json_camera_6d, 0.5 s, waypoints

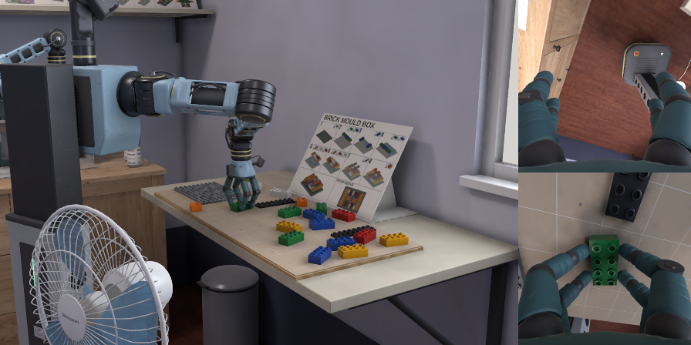R -53 91 1792, 0 98 21, 69 15 -71, 31, tips 19 -24 131, 19 23 131, -19 23 131, -19 -23 131. L -694 -241 2080, 0 98 22, 83 12 -54, 112, tips 19 66 131, 19 -66 131, -19 -66 131, -19 66 131. Base. Camera 510, -1 -98 -22
{"right": {"position": [-0.053, 0.091, 1.792], "rotation": [0.723, -0.149, 0.675, 0.691, 0.154, -0.706], "gripper": 0.031, "thumb": [0.019, -0.024, 0.131], "index": [0.019, 0.023, 0.131], "middle": [-0.019, 0.023, 0.131], "ring": [-0.019, -0.023, 0.131]}, "left": {"position": [-0.694, -0.241, 2.080], "rotation": [0.554, -0.185, 0.812, 0.832, 0.118, -0.541], "gripper": 0.112, "thumb": [0.019, 0.066, 0.131], "index": [0.019, -0.066, 0.131], "middle": [-0.019, -0.066, 0.131], "ring": [-0.019, 0.066, 0.131]}, "base": [0.000, 0.000, 0.000]}

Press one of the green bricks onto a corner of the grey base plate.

{"right": {"position": [-0.058, 0.071, 1.800], "rotation": [0.658, -0.161, 0.736, 0.753, 0.139, -0.643], "gripper": 0.010, "thumb": [0.019, 0.003, 0.119], "index": [0.019, -0.016, 0.110], "middle": [-0.019, -0.017, 0.110], "ring": [-0.019, 0.016, 0.110]}, "left": {"position": [-0.694, -0.241, 2.080], "rotation": [0.554, -0.184, 0.812, 0.832, 0.118, -0.541], "gripper": 0.112, "thumb": [0.019, 0.066, 0.131], "index": [0.019, -0.066, 0.131], "middle": [-0.019, -0.066, 0.131], "ring": [-0.019, 0.066, 0.131]}, "base": [0.000, 0.000, 0.000]}
